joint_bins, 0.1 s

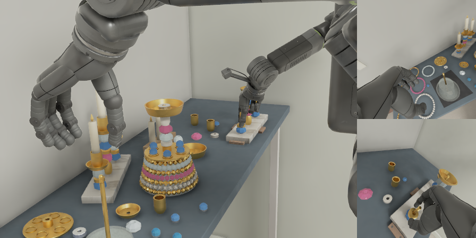R joints 54 77 -85 118 29 -79 131, 382 -429 62, 19 7 -98, 35 -94 0, 17, tips 15 24 124, 16 67 126, 7 44 64, -11 43 57, -22 41 52. L joints 48 117 -43 120 113 -49 12, 327 434 337, 0 -20 -98, -100 0 0, 47, tips 15 -16 124, 21 -78 126, 4 -78 125, -12 -78 122, -27 -80 109. Torso joints 365. Base. Camera 13 841 518, 40 -86 -32, -91 -41 -5

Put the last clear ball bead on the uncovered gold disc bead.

131 131 132 132 133 125 124 75 128 126 128 128 131 128 128 127 130 128 127 130 128 128 130 128 128 128 128 128 128 128 127 128 128 128 128 128 128 128 128 128 128 128 128 128 128 128 128 128 128 128
